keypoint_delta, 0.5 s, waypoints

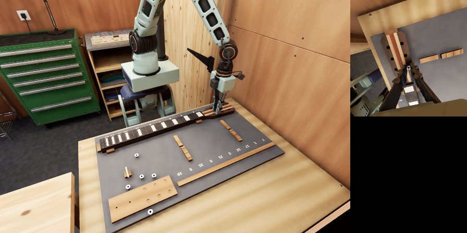R 199 501 660, 0 100 0, 41 0 -91, 13. Base. Camera 561, 0 64 77, 100 1 0

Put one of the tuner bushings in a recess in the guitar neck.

R500506500506500488495500512 B500500500
